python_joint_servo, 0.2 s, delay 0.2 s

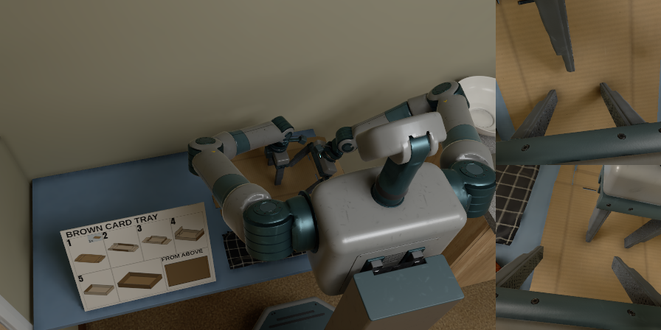R joints 72 30 -122 96 -104 18 -21, 522 -30 43, 4 57 -82, 100 0 5, 128. L joints 61 14 -97 76 65 -71 -22, 589 33 15, 0 0 -100, -100 -1 0, 80. Torso joints 889. Base. Camera -386 438 1550, 55 -17 -82, -24 -97 4
right.servo_j([1.261, 0.520, -2.133, 1.681, -1.810, 0.320, -0.366])
right.gripper.move(0.128)
left.servo_j([1.069, 0.247, -1.686, 1.326, 1.130, -1.238, -0.380])
left.gripper.move(0.080)
torso.move(0.889)
base.move(0.000, 0.000, 0.000)

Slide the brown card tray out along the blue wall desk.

right.servo_j([1.206, 0.541, -2.101, 1.707, -1.939, 0.340, -0.281])
left.servo_j([1.055, 0.245, -1.693, 1.314, 1.116, -1.218, -0.381])
torso.move(0.888)
